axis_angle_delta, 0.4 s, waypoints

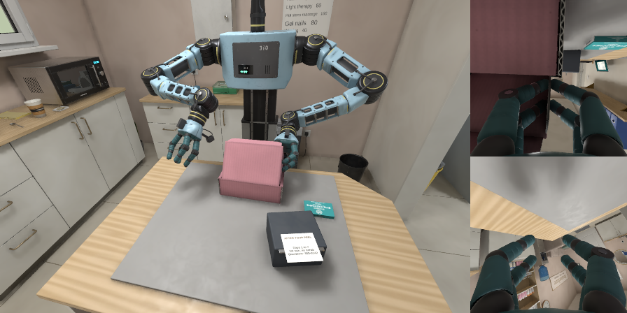R 579 -188 1041, 69 -28 -67, 57 78 26, 40, tips 19 -28 131, 19 28 131, -19 28 131, -19 -28 131. L 520 145 1014, 96 -9 -26, 9 100 -2, 0, tips 18 8 128, 19 -6 127, -19 -7 128, -19 6 127. Base. Camera 1100 137 1420, -81 -21 -54, -22 97 -4

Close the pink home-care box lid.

right position: 2.4 6.9 5.9; rotation: 0.50 0.53 -0.68 42.9; gripper: 4.0; index: 0.0 0.0 0.0; middle: 0.0 0.0 0.0; ring: 0.0 0.0 0.0
left position: 0.0 0.0 0.0; rotation: -0.66 -0.63 -0.40 0.2; thumb: 0.0 -0.9 -0.4; index: 0.0 1.5 -0.9; middle: 0.0 2.1 -1.3; ring: 0.0 -1.8 -1.0
base: 0.0 0.0 0.0
